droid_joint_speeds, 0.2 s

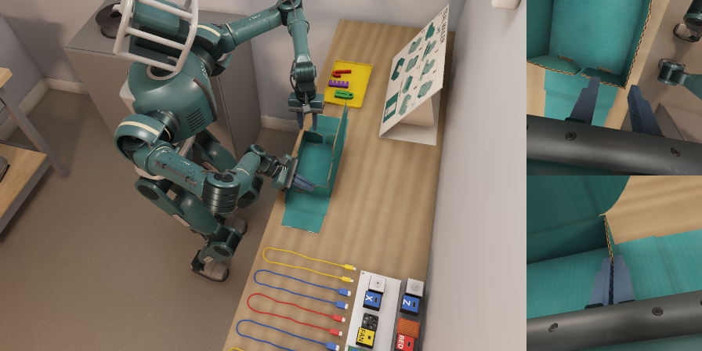R joints 101 22 -128 122 -160 78 123, 494 -77 44, 85 4 -52, 5 -100 0, 2. L joints 99 44 -98 113 -86 77 -17, 429 130 92, 9 -14 -99, -99 -8 -8, 36. Torso joints 355. Base. Camera 702 -816 1198, -26 52 -81, 94 33 -9

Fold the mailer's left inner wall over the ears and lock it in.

[0.00, 0.00, 0.00, 0.00, 0.00, 0.00, 0.00, 1.00, 0.00, 0.00, 0.00, 0.00, 0.00, 0.00, 0.00, 0.67, 0.000, 0.000, 0.000, 0.00]
